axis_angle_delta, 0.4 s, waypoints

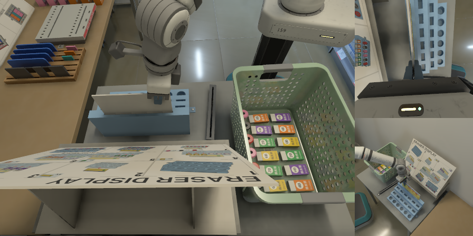R 664 -340 998, 6 -18 -98, -95 -32 0, 3. Camera 931 -164 1427, -45 -22 -86, -32 94 -7

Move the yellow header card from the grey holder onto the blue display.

position: 0.1 -0.1 -0.5; rotation: 0.88 0.47 0.00 0.7; gripper: 0.0
